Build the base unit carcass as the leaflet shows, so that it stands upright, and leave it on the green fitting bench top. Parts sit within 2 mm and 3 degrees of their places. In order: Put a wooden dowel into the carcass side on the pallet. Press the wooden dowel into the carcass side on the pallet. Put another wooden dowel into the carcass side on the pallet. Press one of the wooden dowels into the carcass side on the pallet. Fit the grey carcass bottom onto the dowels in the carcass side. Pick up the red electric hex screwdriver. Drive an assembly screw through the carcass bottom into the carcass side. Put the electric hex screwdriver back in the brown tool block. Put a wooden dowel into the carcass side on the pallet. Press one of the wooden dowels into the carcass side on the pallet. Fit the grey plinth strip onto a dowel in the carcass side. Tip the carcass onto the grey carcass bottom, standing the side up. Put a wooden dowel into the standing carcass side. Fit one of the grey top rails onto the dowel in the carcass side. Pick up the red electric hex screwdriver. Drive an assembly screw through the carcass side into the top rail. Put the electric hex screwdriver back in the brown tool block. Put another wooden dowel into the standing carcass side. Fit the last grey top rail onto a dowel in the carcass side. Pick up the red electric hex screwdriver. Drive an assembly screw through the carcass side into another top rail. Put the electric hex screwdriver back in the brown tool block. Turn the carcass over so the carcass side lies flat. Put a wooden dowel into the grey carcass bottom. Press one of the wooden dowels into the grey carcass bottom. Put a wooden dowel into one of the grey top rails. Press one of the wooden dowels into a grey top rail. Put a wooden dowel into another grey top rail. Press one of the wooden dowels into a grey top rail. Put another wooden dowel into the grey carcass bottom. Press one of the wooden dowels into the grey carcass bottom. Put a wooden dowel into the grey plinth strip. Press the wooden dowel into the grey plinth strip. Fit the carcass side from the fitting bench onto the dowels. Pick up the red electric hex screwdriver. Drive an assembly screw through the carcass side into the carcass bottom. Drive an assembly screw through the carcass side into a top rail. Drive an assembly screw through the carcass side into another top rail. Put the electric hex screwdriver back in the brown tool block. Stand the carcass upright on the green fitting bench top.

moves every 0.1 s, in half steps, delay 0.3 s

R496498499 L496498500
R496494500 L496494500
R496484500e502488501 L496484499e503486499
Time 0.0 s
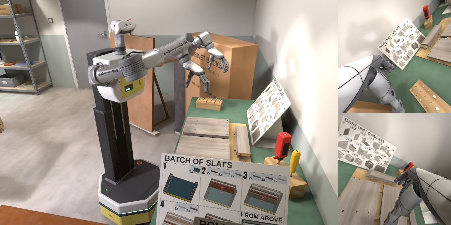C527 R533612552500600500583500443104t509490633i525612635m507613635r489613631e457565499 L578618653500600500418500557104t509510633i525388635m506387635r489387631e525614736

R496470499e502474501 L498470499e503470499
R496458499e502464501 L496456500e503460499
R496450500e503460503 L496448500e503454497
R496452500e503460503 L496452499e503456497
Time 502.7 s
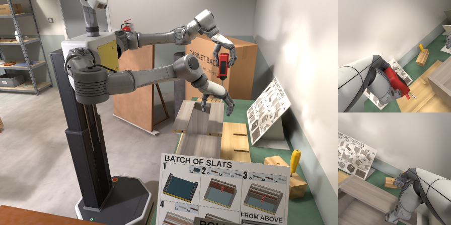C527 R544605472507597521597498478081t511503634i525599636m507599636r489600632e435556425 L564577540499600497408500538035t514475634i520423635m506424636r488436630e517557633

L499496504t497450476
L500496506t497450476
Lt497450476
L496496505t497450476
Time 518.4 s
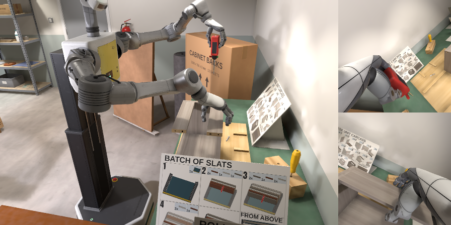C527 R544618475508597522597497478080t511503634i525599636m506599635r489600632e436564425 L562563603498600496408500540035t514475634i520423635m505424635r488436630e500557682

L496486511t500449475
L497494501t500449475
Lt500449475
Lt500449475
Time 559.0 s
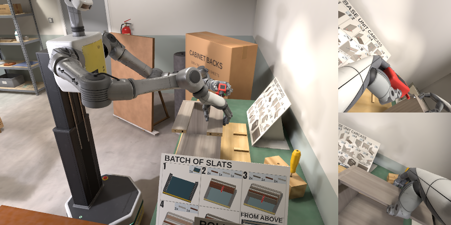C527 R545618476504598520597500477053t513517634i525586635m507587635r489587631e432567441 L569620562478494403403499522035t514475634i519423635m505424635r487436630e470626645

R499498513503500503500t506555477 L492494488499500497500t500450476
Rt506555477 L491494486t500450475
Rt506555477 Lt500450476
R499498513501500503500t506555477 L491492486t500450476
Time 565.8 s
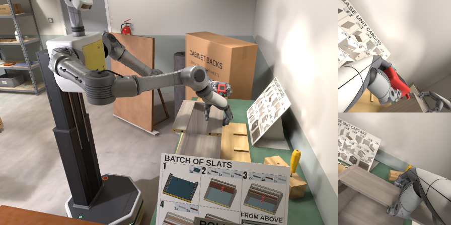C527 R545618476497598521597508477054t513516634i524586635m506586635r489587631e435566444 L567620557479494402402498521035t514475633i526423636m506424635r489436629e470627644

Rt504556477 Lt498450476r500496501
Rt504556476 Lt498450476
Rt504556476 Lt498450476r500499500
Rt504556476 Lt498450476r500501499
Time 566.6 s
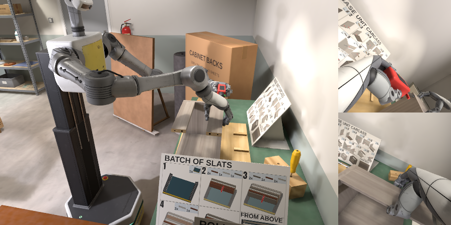C527 R545618476497598521597508477054t513516634i524586635m506586635r489587631e435566444 L567620557479494402402498521035t514475633i526423636m506424635r489435630e470627644

Rt504556476 Lt498450476
Rt504556476r500493500 L489492483t498450476i496532488r500499501
Rt504556476 Lt498450476r501499501
Rt504556476 L489492483t498450476r501498501
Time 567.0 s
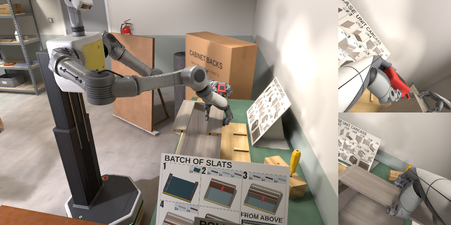C527 R545618476496598521597509477054t513516634i524586635m506586635r489586630e435566444 L567620557479494402402498521035t514475633i526423636m506424635r489436629e470627644

Rt503556476 Lt498450476r500497501
Rt503556476m500484497 L489492483t498450476
Rt503556476 Lt498450476r500498500
Rt503556476 L489492483t498450476r500499500
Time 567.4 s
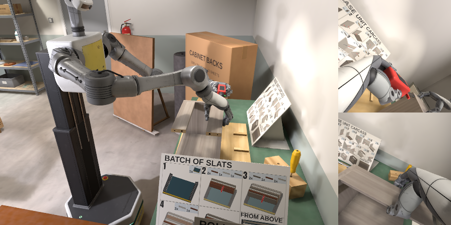C527 R545618476496598521597509477054t513516634i524586635m506586635r489586631e435566444 L567620556479494402402497521035t514475633i527423636m506424635r489435630e470627644

Rt503556476r500492499 Lt498450476r500501499
Rt503556476 L489492483t498450476r500503499
Rt503556476 Lt499450476r500504499
Rt503556476 L488492482t507448475i494532488m499518494r500501500
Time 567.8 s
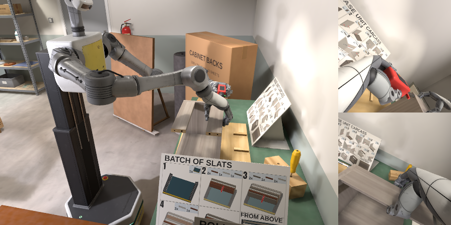C527 R545619476496598522597509477053t513516634i524586635m506586636r489586631e436566444 L567620556479494402402497521035t514475633i527423636m506424635r489434630e470627644

Rt503556476 Lt507448475r500496502
Rt503556476 Lt507449475r500494502
Rt507556477i499469492m500484495 L488492482t507449475
Rt507555477 Lt507449475
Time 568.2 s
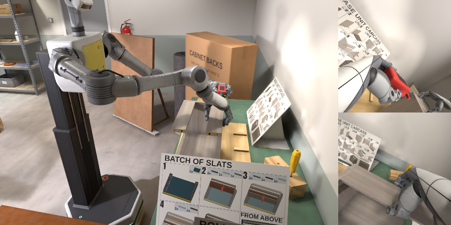C527 R545619476495597522597510477053t513516634i524586635m506585636r489586631e436566444 L567620556479494402402498521035t514475633i527423636m506424635r489437629e470627644

Rt507556477 L488492480t507449475r500502499
Rt507556477 Lt507449475r500503499
Rt507556477 L488494480t507449475
Rt507556477r500492499 Lt507449475r500501500
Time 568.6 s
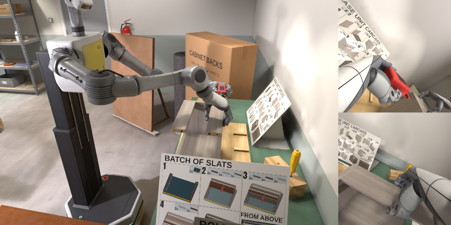C527 R545619476495597522597510477053t513516634i525586635m506585635r489586631e436566444 L567620555479495402402499521035t514475633i527423636m506424635r489433631e470627644

Rt507556477 L486492480t507449475r500499501
Rt507556477 Lt507449475r500497501
R499496514t507556477 L487490484t507449475r500496501
Rt507556477 L487492484t507449475r500496501
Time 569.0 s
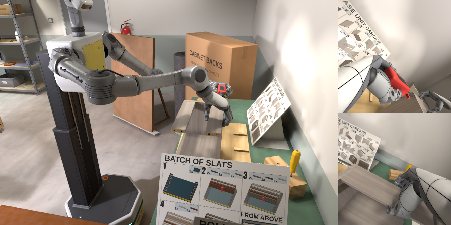C527 R545619476495597522597510477053t513516634i525586635m506585635r489586631e436566444 L567620555479494402402498521035t514475633i527423636m505424635r488435630e470627644

R499496514t507556477r500492499 Lt507449475r500499500
Rt507556477 Lt507449475r500502499
Rt507555477 Lt507449475
Rt507556477 Lt507449475r501503499
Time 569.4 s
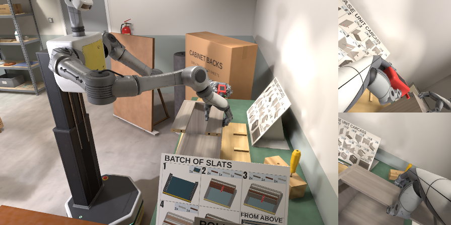C527 R545619475495597522597511477053t513516634i525586635m506585635r489585631e436566444 L567620555479494402402498521035t515474633i527422636m506424635r488433631e470627644

Rt507556477 L487492484t507449475
Rt507556477 Lt507449475r501500500
Rt507554477i498468492m500488497r500493499 L489492483t507449475r500498501
Rt506550476i497464489m500489498r500492499 L492494488t507450475m501519493r500497501
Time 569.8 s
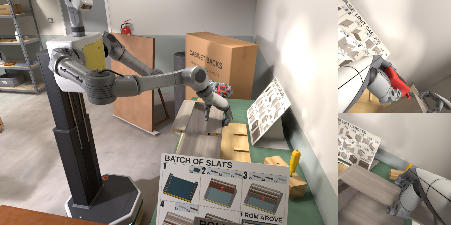C527 R545619476494597522597511477052t513517634i525586635m506584635r489584631e436566444 L567620555479494402402497521035t515474633i527422636m505424635r489435630e470627644

Rt506549476i497465490m500491499r500492499 Lt507450475
Rt506549476 Lt507450475i495535487r500497501
Rt506551476m500495500r500494499 L491494495t507450476r500499500
Rt506551475m500495499 L491496495t507451476
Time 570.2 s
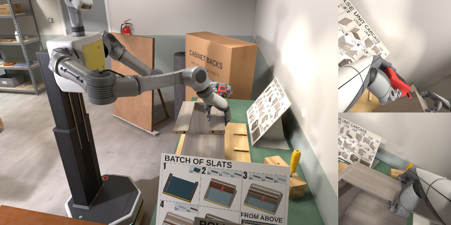C527 R545619476493597523597512477033t515527633i524580634m506572632r489578630e436566444 L567619553479494402402497521036t515474633i527421636m506423636r488435630e470627643

Rt506551475i499468491 Lt507451476
Rt505551475 L492496493t507451476r501501500
Rt505551475 Lt506451476m500520492
Rt507550475i497471491m500493497 Lt507450476m499520493
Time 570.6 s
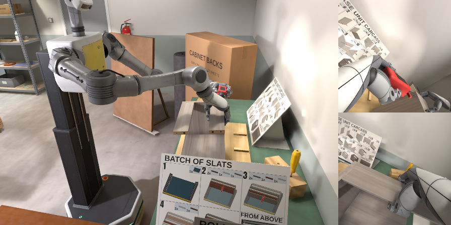C527 R545619476493597523597512478033t515526633i523579633m506570633r488575630e436566444 L566619553479494403402497522036t515474633i525421636m506423636r488434630e470627643

Rt507551475i497471492r500495500 Lt507450476r500499500
Rt507551475 Lt507450476
Rt507551475m500495499 Lt507450475
Rt507551475r500493499 L493494495t507450475r500502499
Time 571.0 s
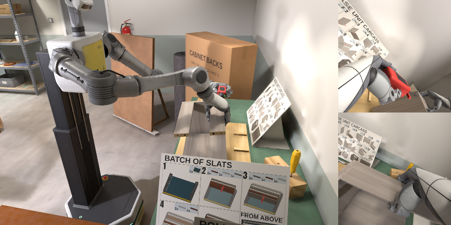C527 R545620476493597523597512478031t515526633i525577633m506568632r488575630e436566444 L566620553478494403402499522035t515474633i527422636m506423636r489434630e470627642

Rt507551475m499496499 Lt507450475r500503499
Rt507551475 Lt507450475
Rt507551475 Lt507450475r500502500
Rt507551475 Lt507450475r501500500
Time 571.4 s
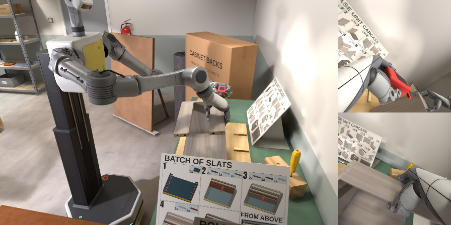C527 R545620476493597523597512478031t515526633i526577634m507568632r488575630e436566444 L566619553478494403402500522035t515473633i527422636m506422636r488434630e470627642

R499488508t507551475 Lt507450475r500498500
Rt507551475 L494494500t507450475r500497501
R500488506t507551475m500496499 Lt507450475r500501500
Rt507551475 L493496497t507450475r500504499
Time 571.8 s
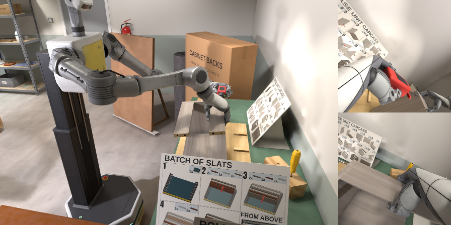C527 R545620476493597523597512478031t515526633i526577634m506568632r488575630e436566444 L566619553478494403402500522035t515473633i527422636m506422636r489434630e470627642

R499488508t507551475 L493496495t507450475r500501500
Rt507551475i496471491 L493494495t507450475m500520492r500497501
Rt507551475 L493494495t507450475
Rt507551475 Lt507450475
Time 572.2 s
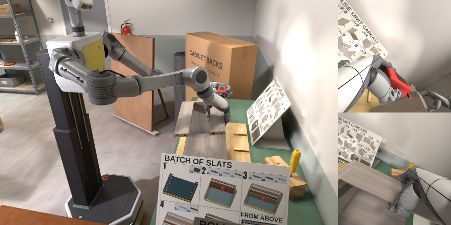C527 R545620476493597523597512478031t515526633i526577634m506568632r488575630e436566444 L566620553478494403402500522035t515473633i527422636m506422636r488435630e470628642

Rt507551475 L493494495t507451475r501500500
Rt507551475 L492494493t507451476r500501499
Rt507551475 Lt507451476
Rt507551475 Lt507450475
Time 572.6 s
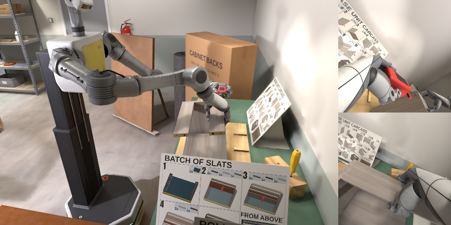C527 R545620476493597523597512478031t515526633i525577633m506568632r488575630e436566444 L566620553478494403402500522035t515473633i527422636m507422636r488433631e470628642

Rt507551475 Lt507450475r500503499
Rt507551475 Lt507450475r501504499
Rt507551475 Lt508450475
Rt507551475r501493498 Lt508450475r500499500
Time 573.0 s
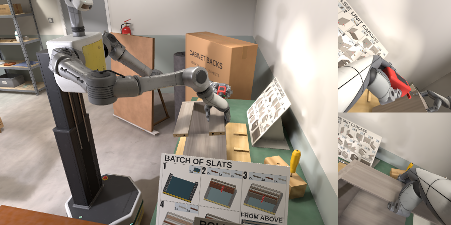C527 R545620476493597523597513478031t515526633i525577633m506568632r488575630e436566444 L566620552478494403402500522035t515473633i527422636m507422636r488433630e470628642

Rt507551475 Lt508450475r500497501
Rt507551475 Lt508450475r500498501
Rt507551475r500495499 Lt508450475r500501500
Rt507551475 Lt508451476
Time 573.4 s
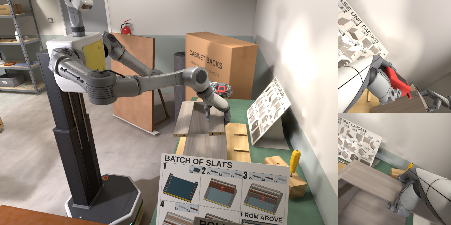C527 R545620476493597523597513478031t515526633i525577633m506568632r489574630e436566444 L566620552478494403402500522035t515473633i527422636m507422636r489435630e470628642

Rt507551475 L492492493t508450475r500499500
Rt507551475 L492492488t508450475r500497501
Rt507551475i498472492 L492494488t508450475r500498500
Rt507551475 Lt508451476r500501500
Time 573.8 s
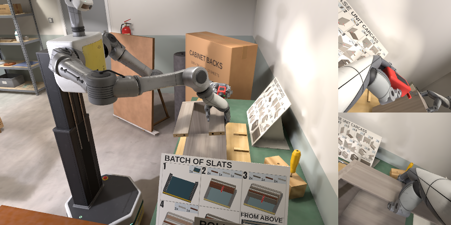C527 R545620476493597523597513478030t515526633i525577633m506568632r488574630e436566444 L566620552478494403402500522035t515473633i527422636m507422636r488435630e470628642

Rt507551475 Lt508451476
Rt507551475 Lt508450476r500502499
Rt507551475m500497500 Lt508450475r500498500
Rt507551475 Lt508450475
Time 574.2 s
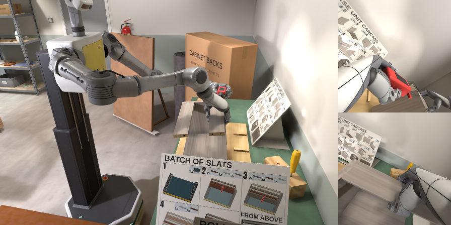C527 R545620476493597523597513477030t515526633i525577633m506568632r488574630e436566444 L566620552478494403402500522035t515473633i527422636m507422636r488434630e470628641

Rt507551475 Lt508450475r501500500
Rt507551475m500496499 Lt508451476r501503499
Rt507551475 Lt508451476
Rt507551475m500496498 L492494493t509450475r500501500
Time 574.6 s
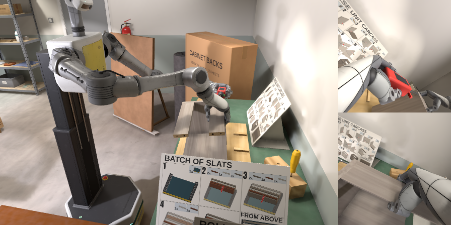C527 R545620476493597523597512477031t515526633i525577633m506569633r488575630e436566444 L566619551478494403402500522035t515473633i527422636m507422636r488433630e470628641

Rt507551475i497471492 L495496496t509450475
Rt507551475 L494496498t509450475r500499500
Rt507551475 L496496500t509450475m498521492r500498500
Rt507551475m500497500 Lt509450475
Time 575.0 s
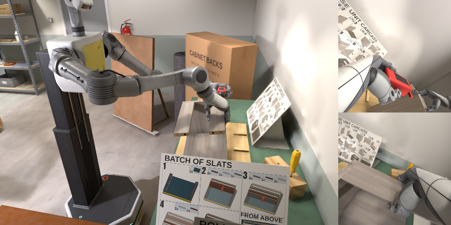C527 R545619477493597523597512478030t515526633i525577633m506568632r489574630e437566445 L565619550478493403402500522035t515473633i527422636m507422636r489434631e470628640

Rt507551475 Lt509450475r500502499
Rt507551475 Lt509450476r501503499
Rt507551475m500496498 Lt509450476
Rt507551475 Lt509450475r501500500
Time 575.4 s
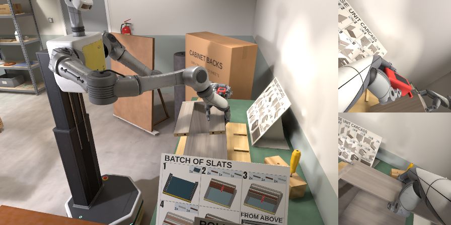C527 R545619477493597523597512478031t515526633i526578634m506569633r489574630e437566445 L565619549478493403402500522035t515473633i527422636m506422636r488434630e470628640

Rt507551475
Rt507551475m500497499
R497490503t507551475m500497500 L496496505
R496490500t507551475 L498496510
R496490499t507551475 L498496510
R497490501t507551475
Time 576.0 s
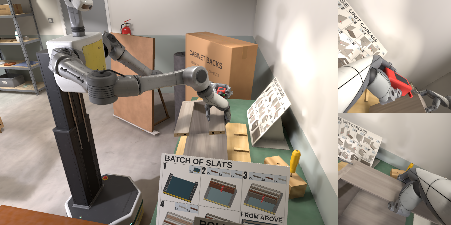C527 R545619477493597523597512478030t515526633i526578634m506568632r489574630e437566445 L565619549478493403402500522035t515473633i527422636m506422636r489434630e470628640

R499490504t507551475 L496496500
R498490506t507551475 L495496496
R497490507t507551475m500496498 L493496495
Rt507551475 L494496498
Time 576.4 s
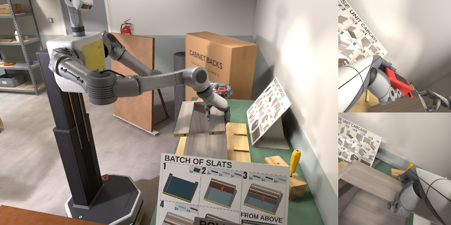C527 R545619476493597523597512478031t515526633i526578634m506569633r489574630e436566445 L566619550478493403402500522035t515473633i527422636m506422636r489434630e470628641

Rt507551475
Rt508551475m500497499
Rt508551475i496470491
Rt508551475 L496496500
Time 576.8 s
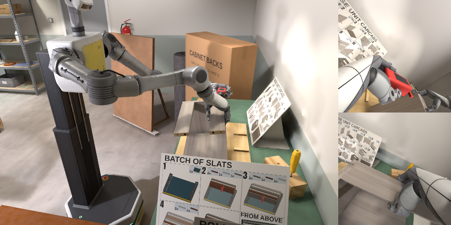C527 R545619477493597523597512478030t515526633i526578634m507568632r489574630e437566445 L565619549478493403402500522035t515473633i527422636m506422636r489434631e470628640

Rt508551475
Rt508551475
Rt508551475
Rt508551475m500497500
Rt507551475 L496496500
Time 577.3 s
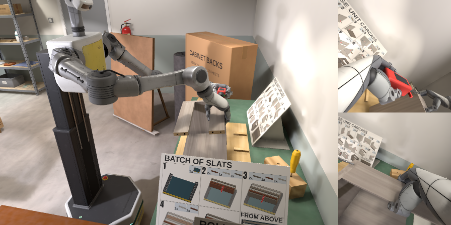C527 R545619477493597523597512478031t515526633i523578633m506568632r488574630e437566445 L565619549478493403402500522035t515473633i527422636m506422636r489434630e470628640

Rt507551475
Rt507551475m500496499
Rt507551475
Rt507551475
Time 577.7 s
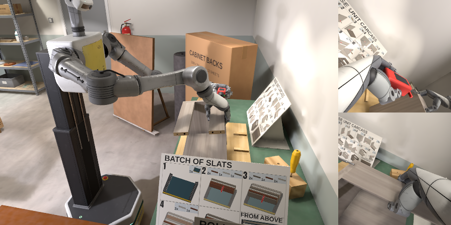C527 R545619477493597523597512478031t515526633i523578633m506569633r488574630e437566445 L565619549478493403402500522035t515473633i527422636m506422636r489434630e470628640

Rt507551475
Rt507551475
Rt507551475 L496496505
R496490499t507551475i499470491 L496496509
Rt507551475 L498496510
Rt507551475 L498496506
R499490504t507551475 L496496500
R498490506t507551475 L495496496
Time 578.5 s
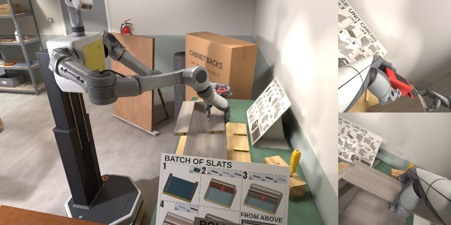C527 R545619476493597523597512478031t515526633i525578633m507569633r489574630e436566445 L565619550478493403402500522035t515473633i527422636m506422636r489434631e470628640

Rt507551475 L495496496
Rt507551475
Rt507551475
Rt507551475 L496496500
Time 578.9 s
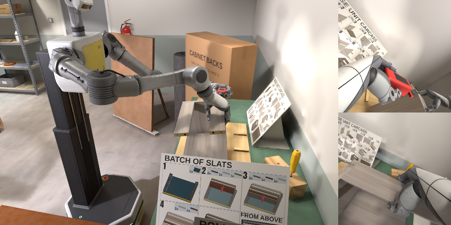C527 R545619477493597523597512478031t515526633i526577633m507569633r489574630e437566445 L565619549478493403402500522035t515473633i527422636m506422636r489434631e470628640

Rt507551475
Rt507551475
Rt508551475
Rt508551475m500496498 L496496500
Rt508551475
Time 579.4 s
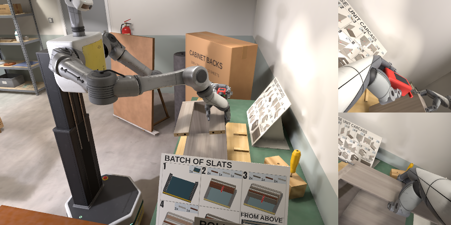C527 R545619477493597523597512478031t515526633i526577633m507569633r489574630e437566445 L565619548478493403402500522035t515473633i527422636m506422636r489434631e470628640

Rt508551475
Rt508551475 L495496502
Rt508551475
Rt508551475
Rt508551475
Rt508551475
Rt508551475 L496496505
R496492500t508551475 L497496507t511450475i494536486m500521491
R496492499t508551475m500497500 L498496510
Rt508551475 L498496506
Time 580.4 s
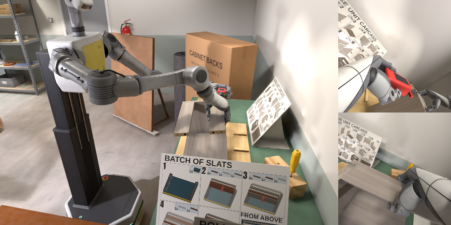C527 R545619477493597523597512478030t515526633i526577633m507568632r489574630e437566445 L565619548478493403402500522035t515473633i527422636m506422636r489434631e470628640

R496490505t508551474 L496496500t511450475i503534489r500499500
R497490507t508551475 L495496496
Rt508551474m499496498 L495496496
Rt508551474 Li500534488r501501500
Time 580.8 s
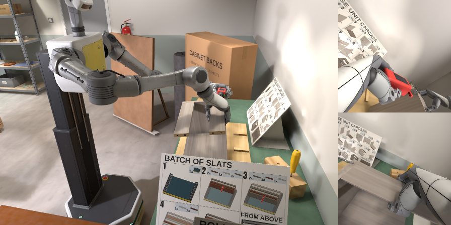C527 R545619476493597523597512478031t515526633i526577633m507569633r489574630e436566445 L565619549478493403402500522035t515473633i519422635m506422636r488434630e470628640

Rt508551475
Rt508551474m500497499 L495494502
Rt508551475 Li495534487r500499500
Rt508551475 L496496500r500497501
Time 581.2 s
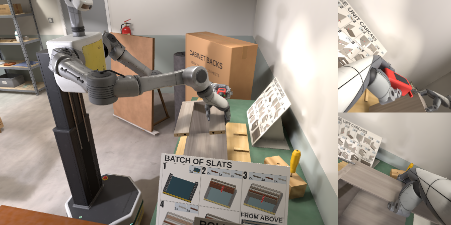C527 R545619477493597523597512478030t515526633i526577633m506568632r489574630e437566445 L565619548478494403402500522035t515473633i525422636m508422636r488434631e470628639

Rt508551475 L496496500
Rt508551475
Rt508551475
Rt508551475
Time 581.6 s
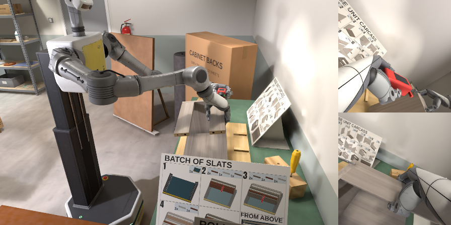C527 R545619477493597523597512478030t515526633i526577633m506568632r489574630e437566445 L565619548478494403402500522035t515473633i520422635m507422636r488435630e470628639

Rt508551475 L496496500
Rt508551475
Rt508551475
Rt509551474
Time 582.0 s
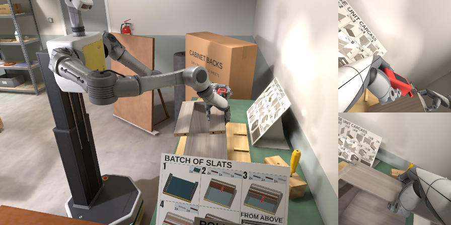C527 R545619477493597523597512478030t515526633i526577633m506568632r489574630e437566445 L565619548478494403402500522035t515473633i519422635m506422636r488435631e470628639

Rt509551474 Lt509451476i503534488m499522491r501496501
Rt509551475
Rt509551475 Lt509451476
Rt509551475 Lt509450475r500502499
Rt509551474 L496496505t509450476i494532489r500505498
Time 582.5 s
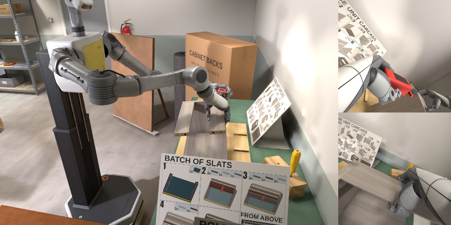C527 R545619477493597523597512478030t515526633i526577633m506568632r489574630e437566445 L565619547478494403402500522035t515473633i524422636m507422636r488434631e470628639

Rt509551474 L498492516t509450475
Rt509551475 L503490531
Rt509551475 L508496546t509450475i498533488r500499500
Rt509551474 L513504556
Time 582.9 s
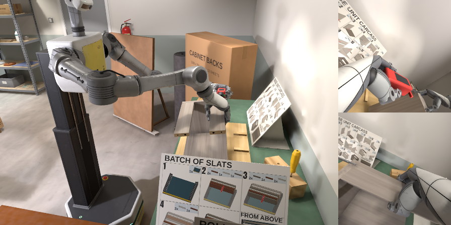C527 R545619477493597523597512478030t515526633i526577633m506568632r489574630e437566445 L565619548478494403402500522035t515473633i525422636m507422636r489435630e470628640

R500492504501500498500t509551474 L509502555509498499500t509450475
R506494502500500500500t509551475m500497500 L505494549519496496500t509450475r500503499
R508496501499502502500t509551475 L502490539524496494500t509450475r500504499
R510498502499502504500t509551474 L497486529526496493500t509450475e513472544
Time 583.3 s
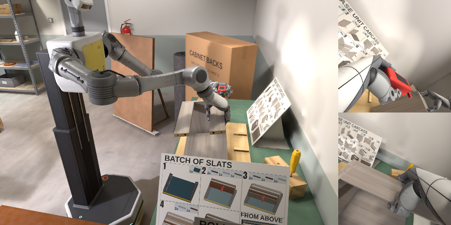C527 R545619477493597523597512478030t515526633i526577633m506568632r489574630e437566445 L568620557479495402402500521035t515473633i526422636m506422636r489434630e470627645

R513500499500502504500t509551474 L496486522524496494500t509450475r500497501e513472537
R515500499500500504500t509551474 L496488516517496496500t509450475r500494502
R513502499500502504500t509551474 L495492507508498497500t509450475
R513502499500502504500t509551474m500496498 L495494502t509450475r500501500
